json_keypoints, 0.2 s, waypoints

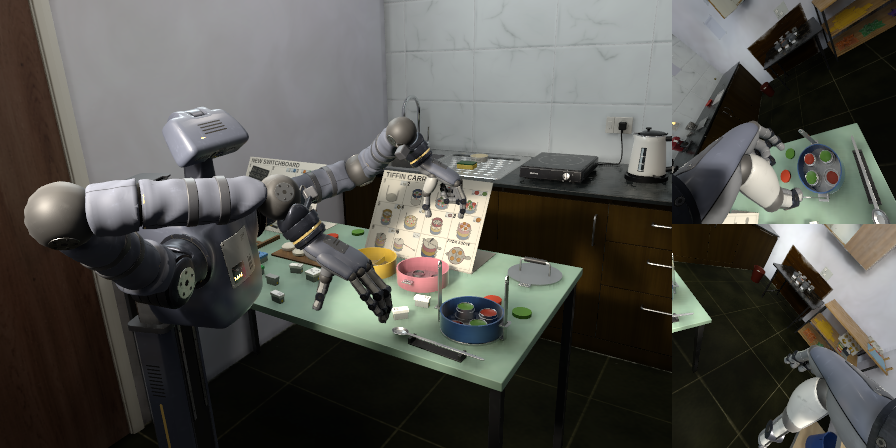R 463 -270 324, 0 0 -100, 100 0 0, 96, tips 15 -12 123, 21 106 124, 4 106 125, -13 107 122, -28 104 102. L 571 220 328, -1 0 -100, -100 0 1, 41, tips 15 -8 124, 15 -85 125, 6 -44 74, -10 -40 66, -21 -39 60. Base. Camera 696 -1060 764, -28 90 -33, 96 28 -7
{"right": {"points": [462.9, -269.9, 444.0, 404.8, -269.9, 324.0, 520.8, -269.9, 324.0], "thumb": [14.9, -12.0, 123.1], "index": [21.1, 105.7, 124.2], "middle": [3.9, 106.3, 125.3], "ring": [-12.5, 106.7, 121.6], "little": [-28.2, 104.4, 102.2]}, "left": {"points": [571.3, 219.3, 448.0, 540.2, 219.6, 328.1, 601.0, 219.6, 327.8], "thumb": [14.7, -8.5, 124.3], "index": [14.9, -84.7, 125.4], "middle": [6.3, -43.8, 74.2], "ring": [-9.6, -40.4, 66.1], "little": [-21.3, -38.8, 59.6]}, "base": [0.0, 0.0, 0.000]}

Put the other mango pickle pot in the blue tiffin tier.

{"right": {"points": [462.5, -269.9, 443.9, 404.5, -270.0, 323.9, 520.5, -270.0, 323.9]}, "left": {"points": [571.2, 219.2, 447.5, 540.4, 219.5, 327.7, 600.6, 219.6, 327.3], "thumb": [14.7, -8.6, 124.3], "index": [14.9, -84.9, 125.4], "middle": [6.3, -43.8, 74.4], "ring": [-9.6, -40.6, 65.6], "little": [-21.0, -39.3, 59.3]}, "base": [-0.5, 0.0, 0.002]}
